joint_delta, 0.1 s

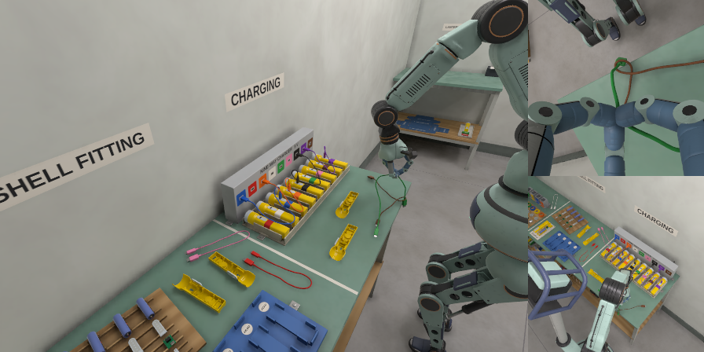R joints -20 23 114 -8 57 -4, 322 107 120, -32 -19 -93, 80 47 -37, 0, tips 0 -6 133, 7 3 131, -7 2 131. Torso joints 268. Base. Camera 194 1087 679, 52 -67 -53, -81 -59 -4

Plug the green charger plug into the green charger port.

R500487477486534466500t500509492i488495491m513494490 B500500500
